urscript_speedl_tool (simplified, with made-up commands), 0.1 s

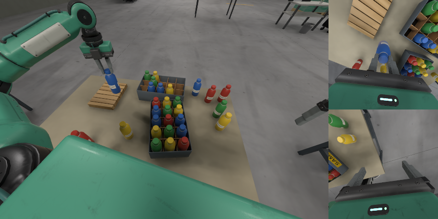R 482 289 165, 0 100 0, 95 0 -31, 110. L -276 299 478, 0 100 0, 99 0 17, 28. Base. Head 18 51. Camera 586, 0 78 62, 100 0 0

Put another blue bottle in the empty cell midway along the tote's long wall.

right: speedl(in_tool([0.000, 0.000, 0.000, 0.00, 0.00, 0.00]), a=5)
right: rq_move(0)
left: speedl(in_tool([0.109, 0.213, -0.014, 0.00, 0.00, 0.00]), a=5)
left: rq_move(255)
set_base([0.000, 0.000, 0.00])
set_head([0.00, 0.00])
